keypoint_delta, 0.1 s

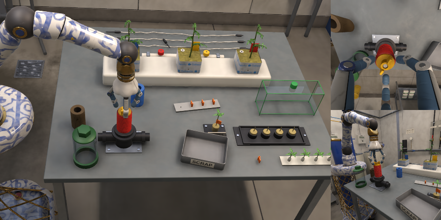R -47 1127 1092, 0 100 0, 91 0 -41, 54, tips 0 -36 147, 30 17 146, -30 17 146. Base. Camera 1326, 6 72 69, 100 -9 0

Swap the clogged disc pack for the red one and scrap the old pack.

R500500500506500497494500503t500505499i497498500m503499500 B500500500
